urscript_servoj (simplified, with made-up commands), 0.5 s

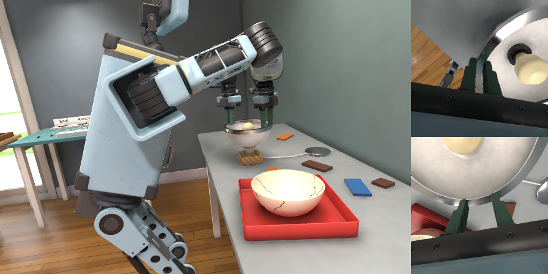R joints 132 2 -116 78 -64 71 126, 512 23 187, 1 1 -100, 86 51 1, 40. L joints 120 50 -98 121 -84 83 -79, 409 196 179, -3 -6 -100, 51 -86 3, 12. Torso joints 446. Base. Camera 26 -936 438, 21 94 -26, 96 -25 -10
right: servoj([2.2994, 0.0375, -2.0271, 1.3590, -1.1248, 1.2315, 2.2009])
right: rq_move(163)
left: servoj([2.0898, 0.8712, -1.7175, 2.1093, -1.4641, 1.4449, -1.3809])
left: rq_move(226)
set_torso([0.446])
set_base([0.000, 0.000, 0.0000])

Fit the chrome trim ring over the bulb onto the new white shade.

right: servoj([2.2780, 0.0349, -2.0394, 1.3565, -1.1370, 1.2120, 2.2006])
right: rq_move(162)
left: servoj([2.0586, 0.8726, -1.7301, 2.1107, -1.5024, 1.4147, -1.3801])
left: rq_move(234)
set_torso([0.445])
set_base([0.000, 0.000, -0.0001])
